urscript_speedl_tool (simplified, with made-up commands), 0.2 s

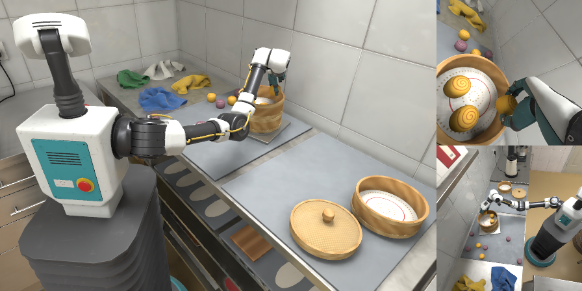R 256 550 1207, 24 96 14, -5 -13 99, 38, tips 15 20 124, 24 73 125, 7 73 125, -10 41 59, -22 41 53. Base. Camera 759, 1 58 82, 100 -1 0

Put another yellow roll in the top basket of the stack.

speedl(in_tool([0.005, -0.004, 0.014, 0.00, 0.00, 0.00]), a=5)
rq_move(193)
set_thumb([0.000, 0.000, 0.000])
set_index([0.000, 0.000, 0.000])
set_middle([0.000, 0.000, 0.000])
set_ring([0.000, 0.000, 0.000])
set_little([0.000, 0.000, 0.000])
set_base([0.000, 0.000, 0.00])
